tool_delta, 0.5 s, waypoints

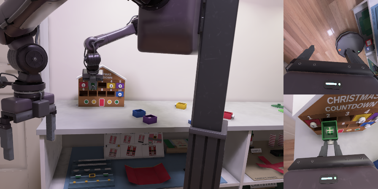R -275 229 1272, -11 82 56, 98 0 20, 20. L -255 240 501, 0 100 0, 38 0 93, 110. Base. Camera 372, 1 20 98, 100 -6 0

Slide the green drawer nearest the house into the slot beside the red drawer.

R511502507501501498492 L500500500500500500500 B500500500
